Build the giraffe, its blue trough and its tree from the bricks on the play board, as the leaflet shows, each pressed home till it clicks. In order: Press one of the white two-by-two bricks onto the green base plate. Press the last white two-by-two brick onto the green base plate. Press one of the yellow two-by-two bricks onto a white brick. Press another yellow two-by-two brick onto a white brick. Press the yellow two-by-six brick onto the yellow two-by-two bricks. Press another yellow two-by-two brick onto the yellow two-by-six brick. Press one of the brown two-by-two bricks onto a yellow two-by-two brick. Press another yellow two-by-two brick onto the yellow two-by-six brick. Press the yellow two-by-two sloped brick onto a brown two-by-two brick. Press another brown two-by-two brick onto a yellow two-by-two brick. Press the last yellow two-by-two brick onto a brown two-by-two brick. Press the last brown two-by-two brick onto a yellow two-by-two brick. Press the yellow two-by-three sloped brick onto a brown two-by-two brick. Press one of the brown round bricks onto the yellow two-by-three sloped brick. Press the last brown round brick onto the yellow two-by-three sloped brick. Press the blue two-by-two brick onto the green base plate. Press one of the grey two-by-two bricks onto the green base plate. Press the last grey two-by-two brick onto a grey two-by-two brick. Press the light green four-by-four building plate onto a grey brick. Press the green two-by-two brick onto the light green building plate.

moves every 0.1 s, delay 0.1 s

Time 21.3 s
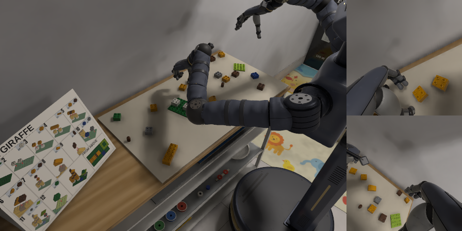C544 R586651541500600500428500570096t515488623i521606624m504606625r487607622l472604602e671627563 L513704523501600500585500447045t514483624i523424626m506424625r490460566l479461560e523670428

L499517508500489501500
L499512503500495500500
hold
hold
hold
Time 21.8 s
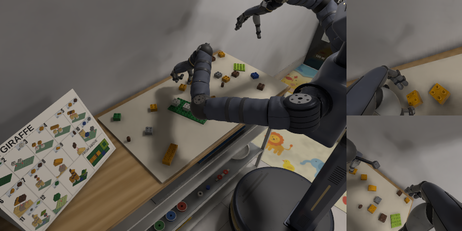C544 R586651541500600500428500570096t515488623i521606624m504606625r487607622l472604602e671627563 L512710527500600500592500462045t514483624i523424626m506424625r490460566l479461560e528673437

L501509499e499500498
L501518499500501500500
L501520499
L500516500
L500510500t501494500i500503500m500502500r500500499
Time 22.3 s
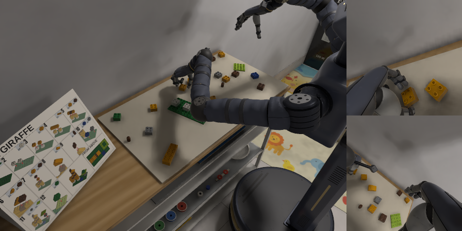C544 R586651541500600500428500570096t515488623i521606624m504606625r487607622l472604602e671627563 L512717526500600500592500461045t514483624i523424626m506424625r490460566l479461560e528675436

L501505500t501496500i500504500m500503500r500499500
L501502500t500495500i500505500m500505500r500500501
Lt500496500i500505500m500505500r500500501
Lt500496500i500505500m500505500
Lt500496500i500505500m500505500
